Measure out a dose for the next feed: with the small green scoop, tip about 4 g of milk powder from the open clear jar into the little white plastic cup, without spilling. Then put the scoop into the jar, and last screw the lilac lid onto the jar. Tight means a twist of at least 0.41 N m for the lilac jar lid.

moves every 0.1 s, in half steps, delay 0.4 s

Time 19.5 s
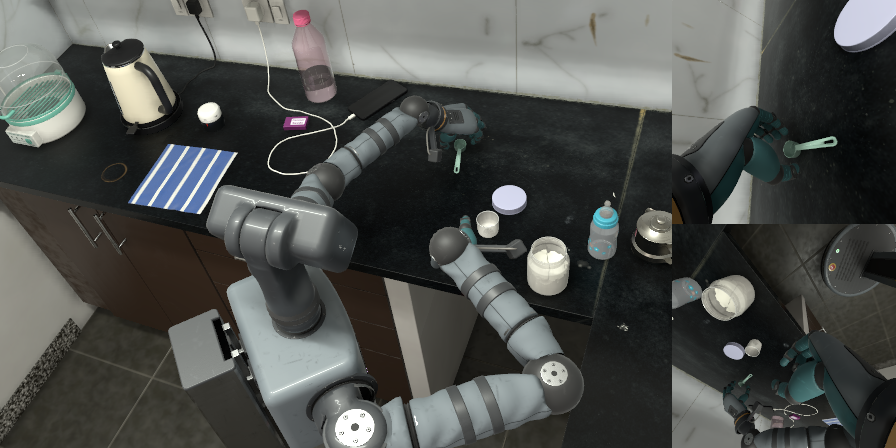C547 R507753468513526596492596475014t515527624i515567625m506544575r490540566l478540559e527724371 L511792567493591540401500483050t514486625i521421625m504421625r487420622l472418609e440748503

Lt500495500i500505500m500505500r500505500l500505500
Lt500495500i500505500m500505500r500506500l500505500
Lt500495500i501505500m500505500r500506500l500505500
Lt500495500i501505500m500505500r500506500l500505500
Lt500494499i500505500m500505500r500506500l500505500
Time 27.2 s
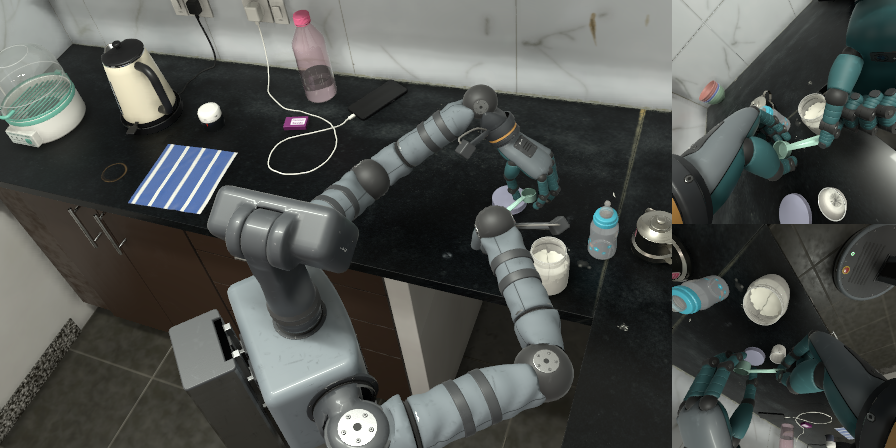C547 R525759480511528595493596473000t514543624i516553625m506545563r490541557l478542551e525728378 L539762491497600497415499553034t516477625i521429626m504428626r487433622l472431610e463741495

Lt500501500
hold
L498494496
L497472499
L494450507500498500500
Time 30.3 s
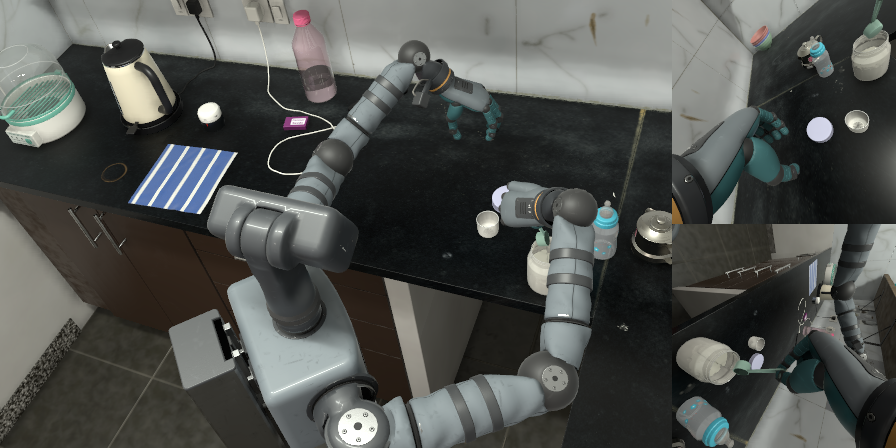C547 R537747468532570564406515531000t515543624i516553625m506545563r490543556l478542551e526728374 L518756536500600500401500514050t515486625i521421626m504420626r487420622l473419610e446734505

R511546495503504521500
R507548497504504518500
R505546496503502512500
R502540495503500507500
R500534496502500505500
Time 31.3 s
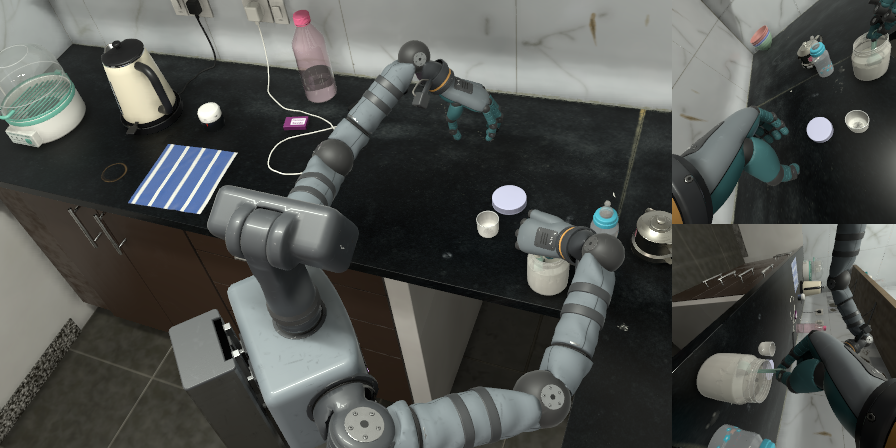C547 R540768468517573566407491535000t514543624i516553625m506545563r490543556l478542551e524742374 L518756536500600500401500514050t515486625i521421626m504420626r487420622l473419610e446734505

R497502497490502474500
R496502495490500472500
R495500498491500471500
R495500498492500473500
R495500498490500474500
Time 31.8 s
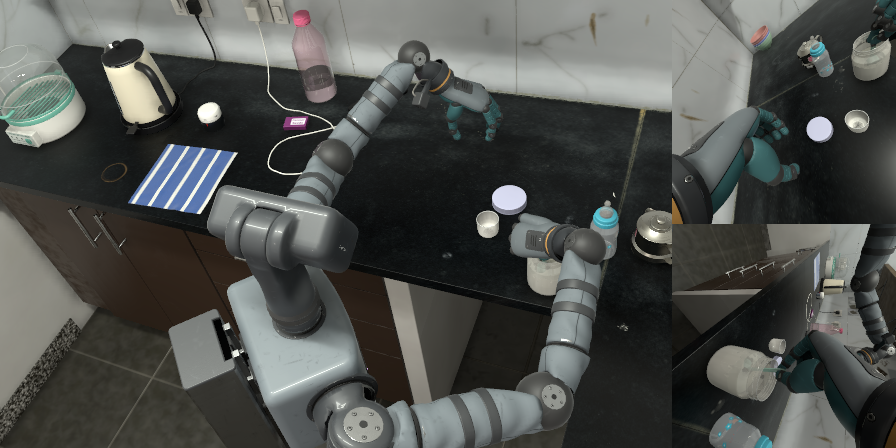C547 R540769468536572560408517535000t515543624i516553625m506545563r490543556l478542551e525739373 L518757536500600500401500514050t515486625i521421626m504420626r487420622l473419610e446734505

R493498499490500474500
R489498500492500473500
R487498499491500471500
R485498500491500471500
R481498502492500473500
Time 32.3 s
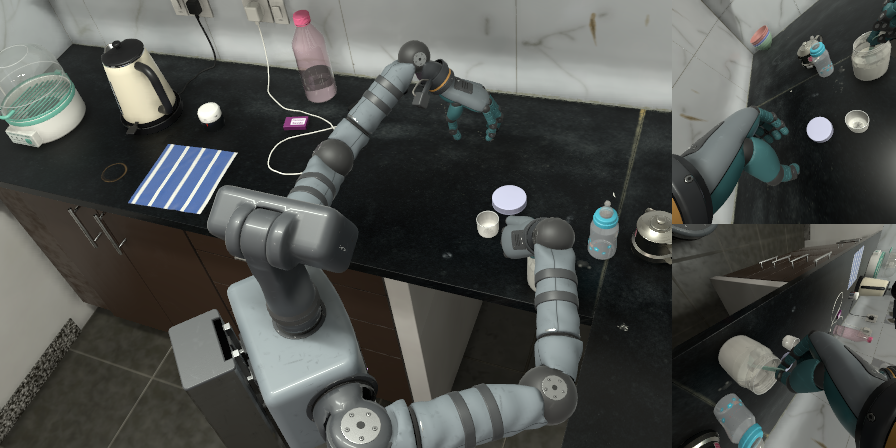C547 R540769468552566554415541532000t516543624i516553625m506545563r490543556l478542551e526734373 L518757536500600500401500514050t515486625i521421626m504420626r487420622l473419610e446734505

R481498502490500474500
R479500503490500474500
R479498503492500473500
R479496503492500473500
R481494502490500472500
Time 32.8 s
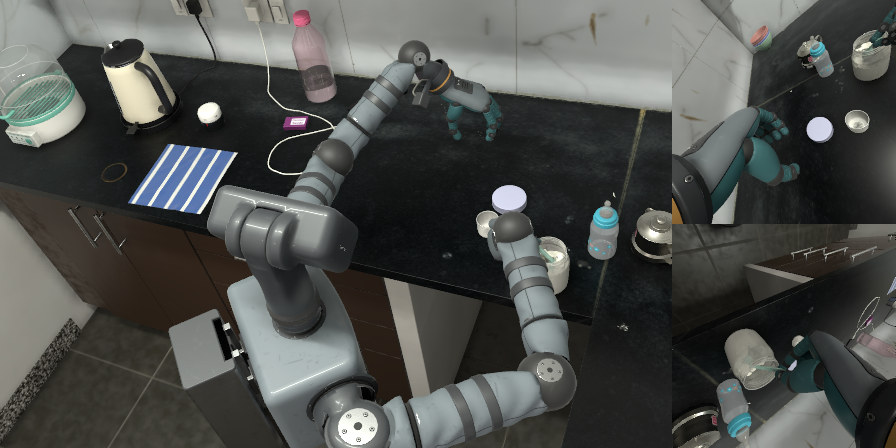C547 R537768469568554549429565527000t516543624i516553625m506545563r490543556l478542551e525729376 L518757536500600500401500514050t515486625i521421626m504420626r487420622l473419610e446734505

R479492503490500472500
R480488504492500473500
R479484503493500475500
R481482502492500477500
R485482500493500479500e483498530
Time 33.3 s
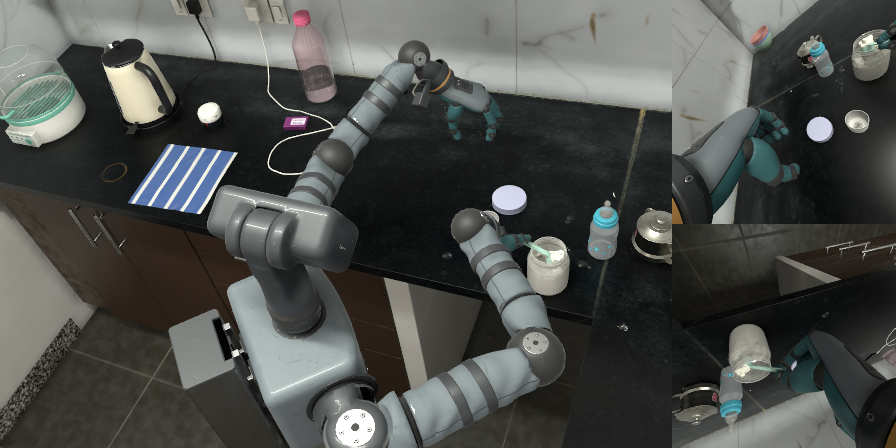C547 R532767470581538545449584521000t516543624i516553625m506545563r490543556l478542551e522724384 L518757536500600500401500514050t515486625i521421626m504420626r487420622l473419610e446734505

R489482500495502483500e487506521
R491486500497500488500
R493492499498500495500
hold
hold
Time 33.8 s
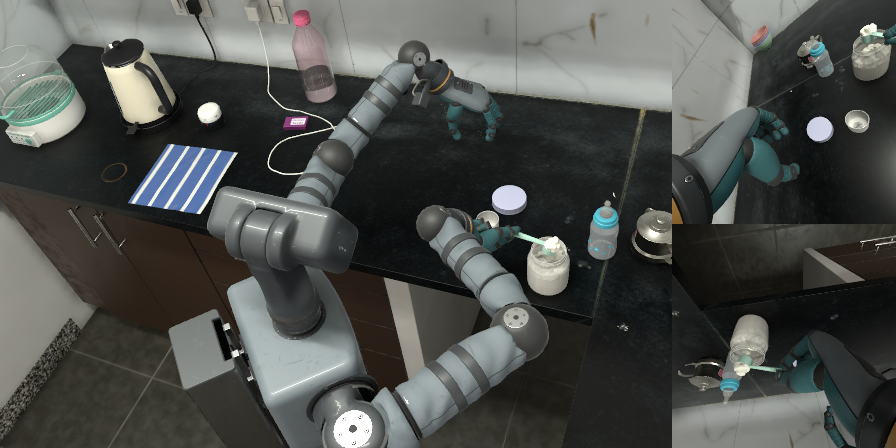C547 R528762472587523543468594515000t516543624i516553625m506545563r490543556l478542551e518722391 L518757536500600500401500514050t515486625i521421626m504420626r487420622l473419610e447734505

hold
hold
hold
R502494495504500514500
R508488494508498527500
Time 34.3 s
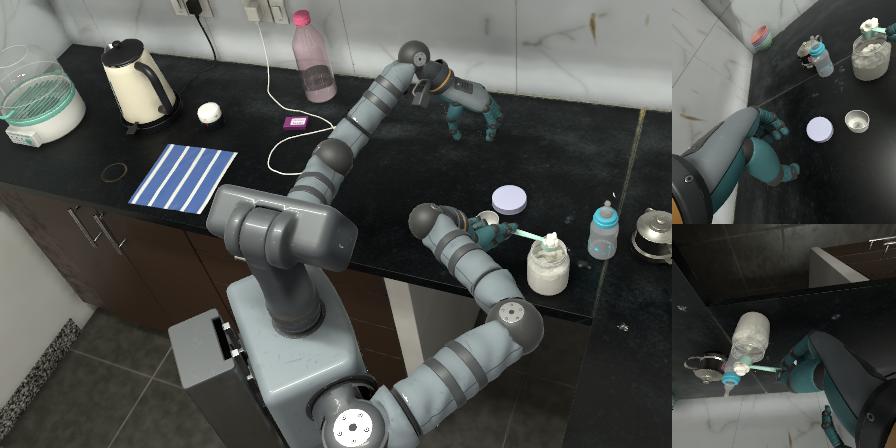C547 R527761472588521543471595514000t516543624i516553625m506545563r490543556l478542551e518721392 L518757536500600500401500514050t515486625i521421626m504420626r487420622l473419610e446734505

R516484491513498538500
R518480492515498548500
R518478492515498553500
R520480491516498552500
R526484489516498550500
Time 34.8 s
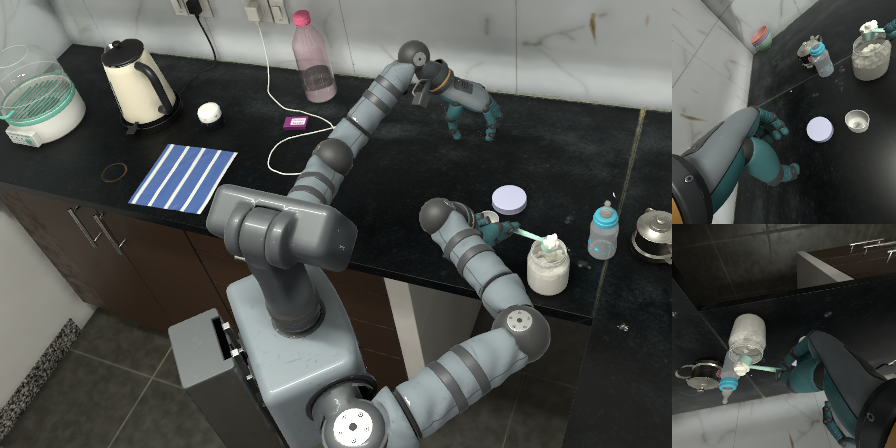C547 R529759471580538546449584520000t516543624i516553625m506545563r490543556l478542551e521722387 L518757536500600500401500514050t515486625i521421626m504420626r487420622l473419610e446734505

R531486486516500550500
R535490485518500551500
R535490485518500551500
R535490485516500550500
R533492485516500550500
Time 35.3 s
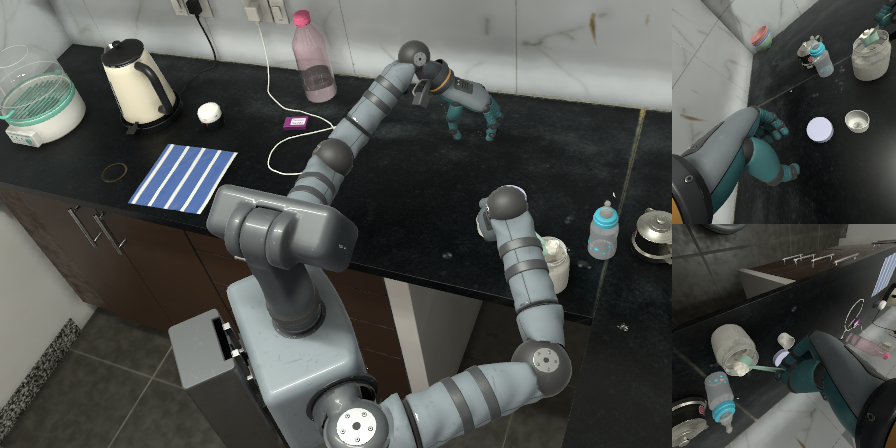C547 R535755470556563553418550528000t516543624i516553625m506545563r490543556l478542551e525728377 L518757536500600500401500514050t515486625i521421626m504420626r487420622l473419610e446734505

R529492487516500545500
R526494489513500538500
R517496490510500528500
R511496491507500521500
R504498494503500512500
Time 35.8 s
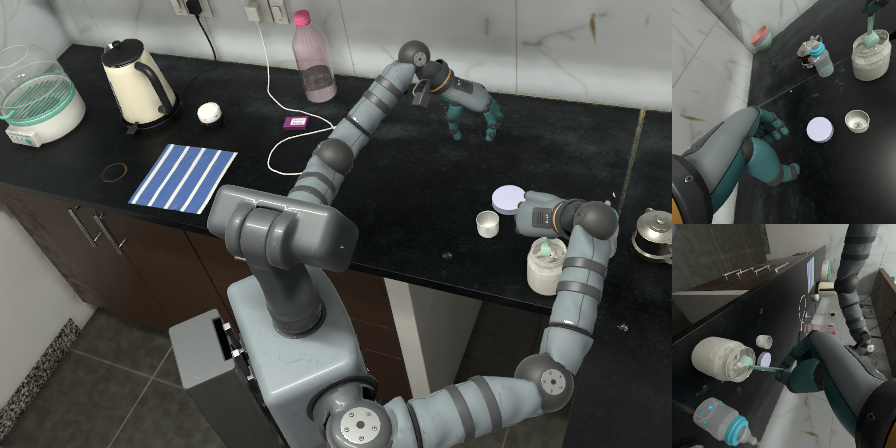C547 R544753467523573565405501532000t516543624i516553625m506545563r490543556l478542551e525733377 L518757536500600500401500514050t515486625i521421626m504420626r487420622l473419610e446734505

hold
hold
R496498495499502498500
R491500495498502490500
R482502499493500479500
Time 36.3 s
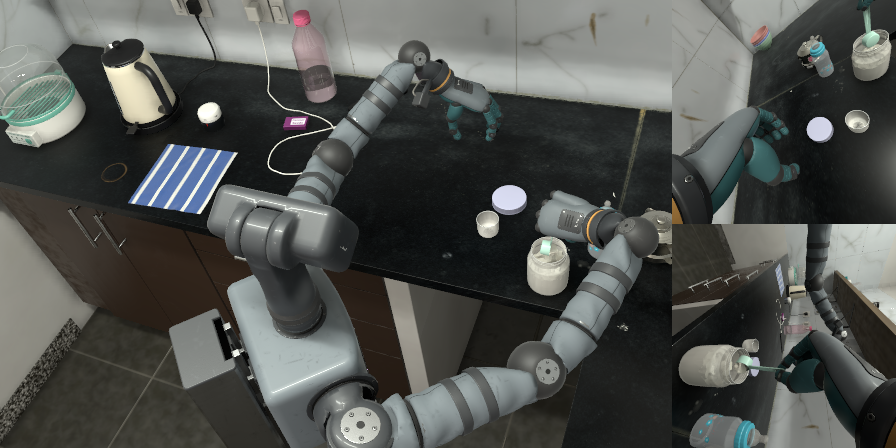C547 R547753466510572569407483531000t516543624i516553625m506545563r490543556l478542551e523732381 L518757536500600500401500514050t515486625i521421626m504420626r487420622l473419610e446734505

R471502504488500464500
R462500508484500450500
R456502509483500446500
R456504509483500446500
R460506509483500446500
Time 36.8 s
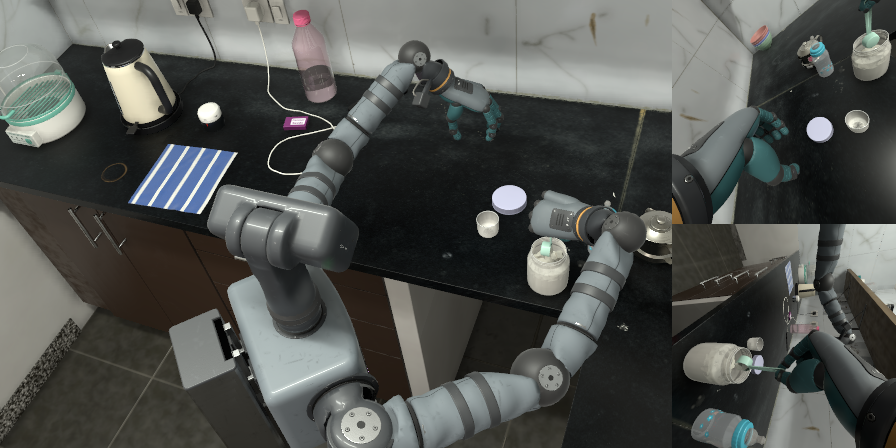C547 R544753467522573565405500532000t516543624i516553625m506545563r490543556l478542551e524733377 L518757536500600500401500514050t515486625i521421626m504420626r487420622l473419610e446734505

R460506509483500446500
R464510507482500445500
R470516507482500445500t506530484i507468481
R476520504483500446500
R477522503484500448500
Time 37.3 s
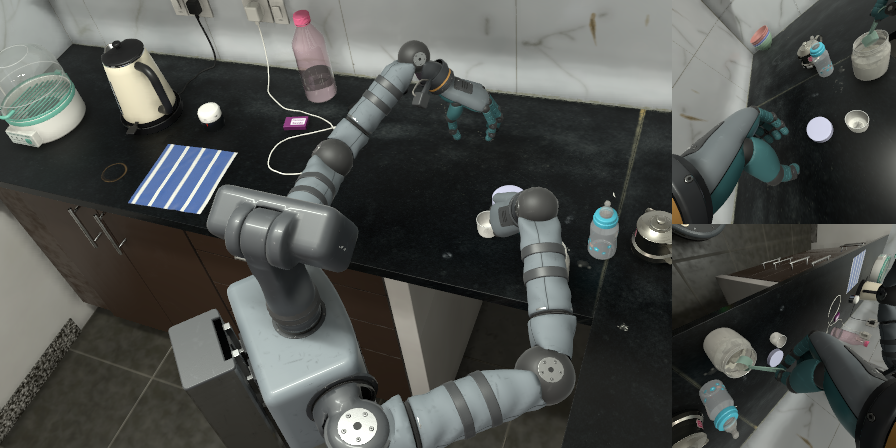C547 R534754470559561553420553528000t516543624i516553625m506545563r490543556l478542551e525726377 L518757536500600500401500514050t515486625i521421626m504420626r487420622l473419610e446734505

R479520503485498452500
R481516502486500458500
R487512499490500467500e479506536
R490510498492500477500e484514527
R494506496495500489500e491514515
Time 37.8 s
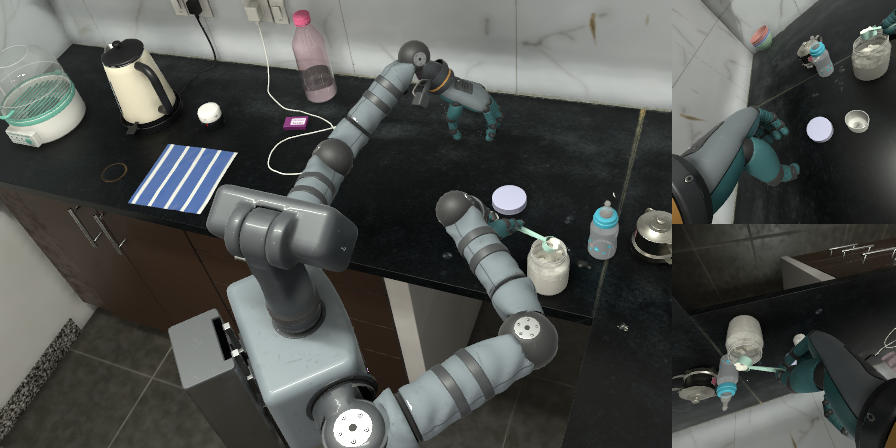C547 R529759472583532545457589516000t516543624i516553625m506545563r490543556l478542551e520719388 L518757536500600500401500514050t515486625i521421626m504420626r487420622l473419610e446734505

R497500497
hold
R498500496500500500500
hold
hold
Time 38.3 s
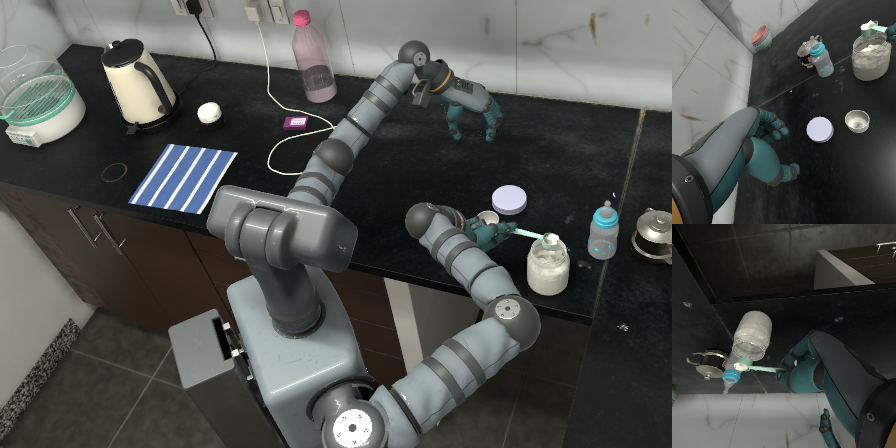C547 R527761472588519543475596510000t516543624i516553625m506545563r490543556l478542551e517721393 L518756536500600500401500514050t515486625i521421626m504420626r487420622l473419610e447734505

R489492500502494499500
R480484504503484501500
R469482509504474500500
R459486512506464499500
R457494512504460500500
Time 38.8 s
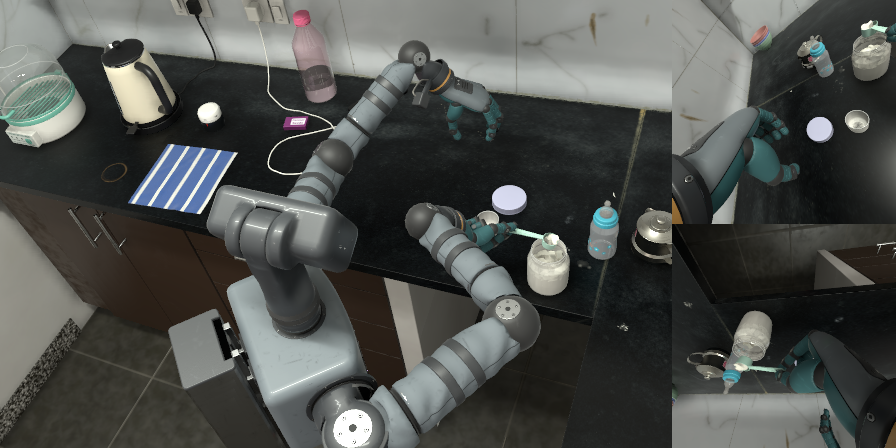C547 R526760473587519545475596510000t516543624i516553625m506545563r490543556l478542551e517721393 L518757536500600500401500514050t515486625i521421626m504420626r487420622l473419610e447734505

R462504513503460503500
R463510516505458502500
R465512515505458502500
R469516514503460501500
R470520516503460501500
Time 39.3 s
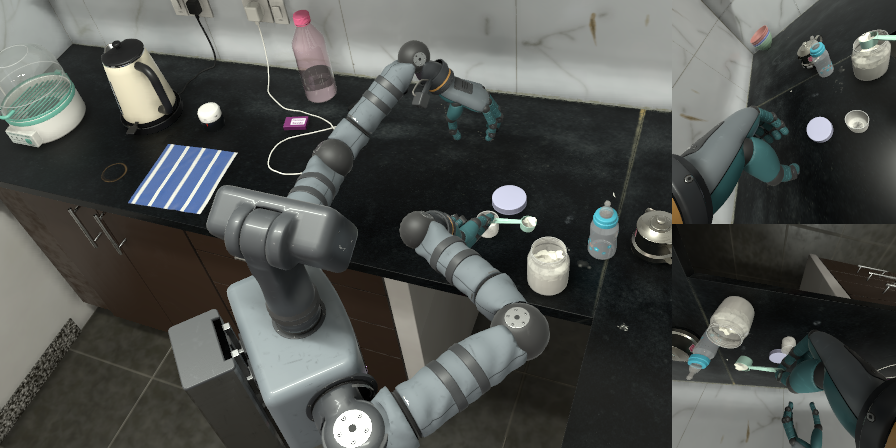C547 R515758478568517572471596505000t516543624i516553625m506545563r490543556l478542551e520721388 L518757536500600500401500514050t515486625i521421626m504420626r487420622l473419610e447734505

R472524517503458503500e506514489
R475530518503460503500e505512491
R479536518503466503500
R481536517502470504500
R485530511502478504500
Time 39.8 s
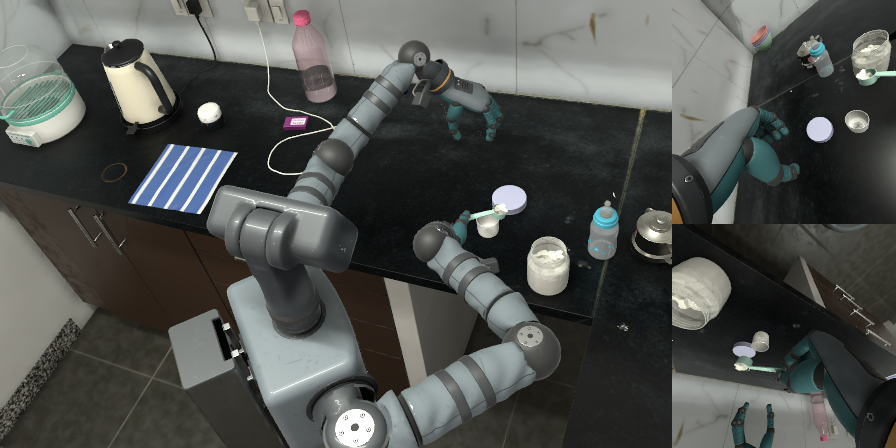C547 R505763484534515593469595496000t516543624i516553625m506545563r490543556l478542551e522726384 L518756536500600500401500514050t515486625i521421626m504420626r487420622l473419610e447734505

R489522505501486502500
R494512501501492502500
hold
hold
hold
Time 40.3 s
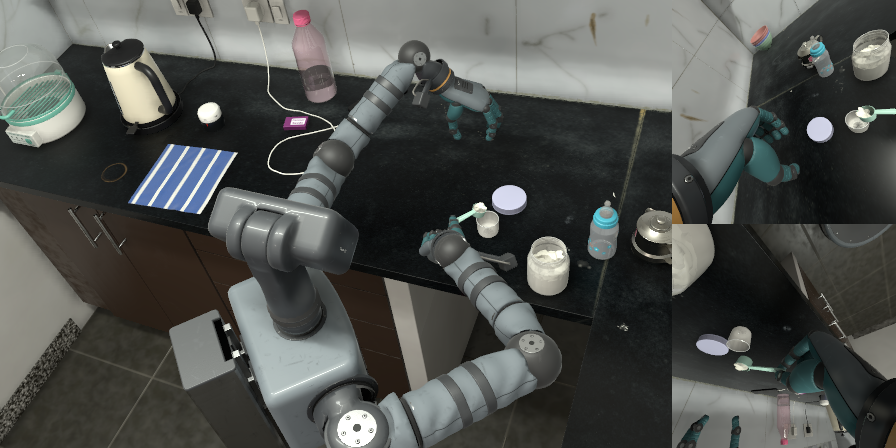C547 R500772489510514599468594490000t516543624i516553625m506545563r490543556l478542551e522730384 L518756536500600500401500514050t515486625i521421626m504420626r487420622l473419610e447734505

R498500496
hold
hold
Re499476507
Re496454511
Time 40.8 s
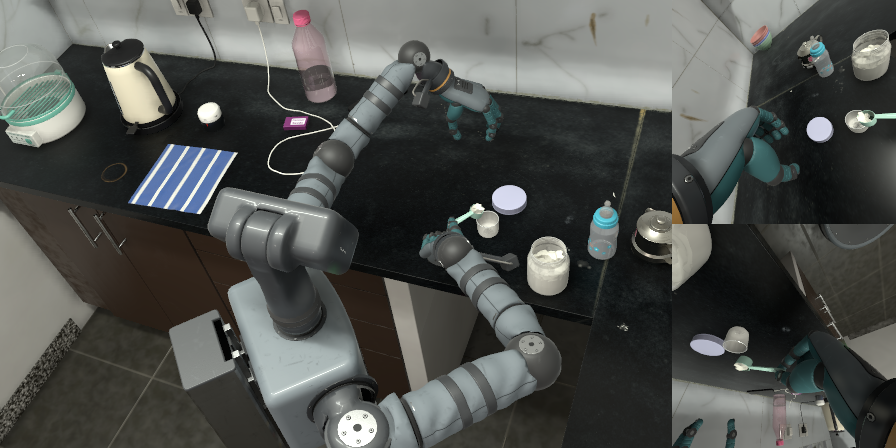C547 R500772489509514599468594490000t516543624i516553625m506545563r490543556l478542551e522731384 L518757536500600500401500514050t515486625i521421626m504420626r487420622l473419610e447734505

Re494456511
Re492460512
R497498499499502507500e493474510
R499496503498506521500
R501492508499510531500
R502488510498514540500
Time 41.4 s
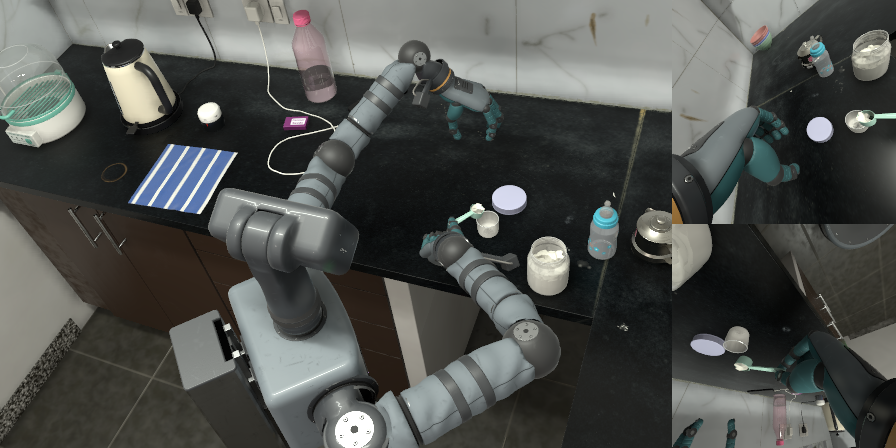C547 R500772489509514599468594490000t516543624i516553625m506545563r490543556l478542551e521721385 L518756536500600500401500514050t515486625i521421626m504420626r487420622l473419610e447734505

R504484509500516544500
R506480508500518544500
R508480508502518543500
R511480506504518544500
R515484504504518544500
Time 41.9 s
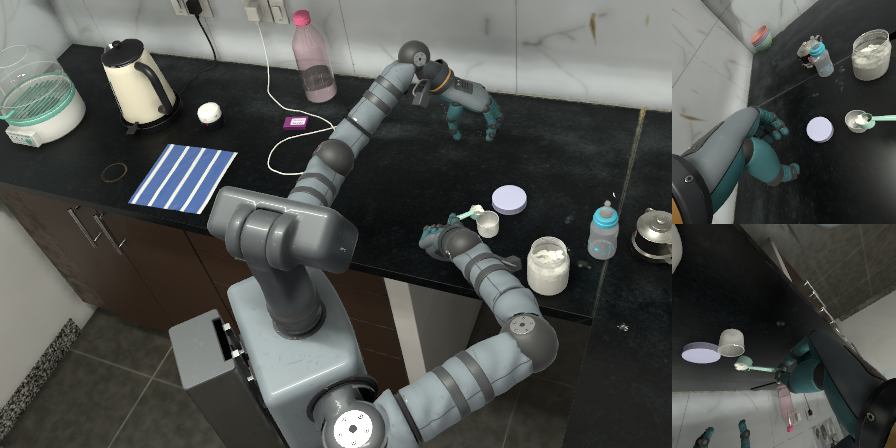C547 R501771491513518597443582493000t516543624i516553625m506545563r490543556l478542551e522725385 L518757536500600500401500514050t515486625i521421626m504420626r487420622l473419610e447734505

R517486503506518543500t505530484
R516488502508518542500
R517492499510520542500
R518494496511520543500e498540486
R520496496512518543500
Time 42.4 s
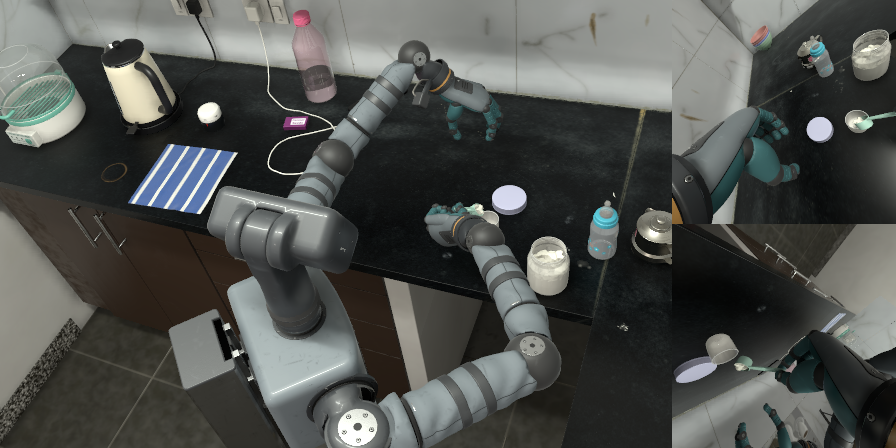C547 R505766494521524595414550507000t516543624i516553625m506545563r490543556l478542551e522734383 L518757536500600500401500514050t515486625i521421626m504420626r487420622l473419610e447734505

R521498493514518542500
R520500491516518541500
R517502490518518540500
R517504488519518538500
R516504486520518539500
